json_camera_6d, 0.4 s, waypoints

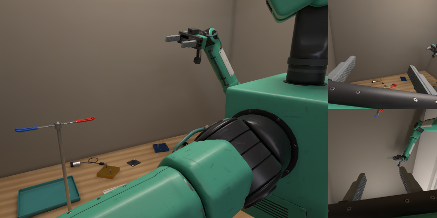R 46 -254 847, -70 28 -66, 71 43 -56, 70. L -325 -212 284, -13 -21 97, 99 -1 13, 110. Base. Camera 567, 0 -96 -28
{"right": {"position": [0.046, -0.254, 0.847], "rotation": [-0.128, 0.860, 0.494, 0.706, 0.429, -0.564], "gripper": 0.070}, "left": {"position": [-0.325, -0.212, 0.284], "rotation": [0.017, -0.978, -0.210, 0.991, -0.011, 0.130], "gripper": 0.110}, "base": [0.000, 0.000, 0.000]}

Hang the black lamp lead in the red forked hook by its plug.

{"right": {"position": [-0.040, -0.142, 0.900], "rotation": [0.021, 0.869, 0.495, 0.600, 0.385, -0.702], "gripper": 0.046}, "left": {"position": [-0.325, -0.213, 0.284], "rotation": [0.018, -0.978, -0.210, 0.991, -0.010, 0.131], "gripper": 0.110}, "base": [0.000, 0.000, 0.000]}
